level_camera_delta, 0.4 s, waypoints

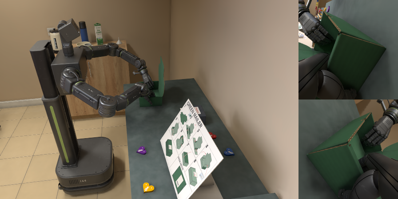R -12 872 1356, 44 90 -1, -5 3 100, 19, tips 13 26 104, 18 58 105, 3 57 105, -11 56 102, -24 57 92. L -20 881 1580, 44 90 4, -7 -1 100, 5, tips 10 -30 103, 18 -47 104, 4 -48 105, -11 -48 102, -23 -50 92. Base. Camera 1662, -2 53 85, 100 3 0

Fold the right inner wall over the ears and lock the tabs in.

R499499499530486501481t503531484i499483495m500492497r500499500l500499500 L500503499500500501495t502489496i500504499m500502499r500502499l500500500 B500500500
